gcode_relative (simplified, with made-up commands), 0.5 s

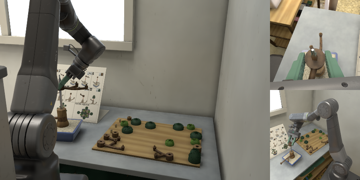R 535 79 242, -11 67 -73, 99 15 0, 37. Base. Camera -518 -308 555, 95 5 -29, 6 -100 2

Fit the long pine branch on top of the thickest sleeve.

G91 G1 X0.1 Y-0.1 Z-79.6 A0.0 B0.0 C0.0 S31.6
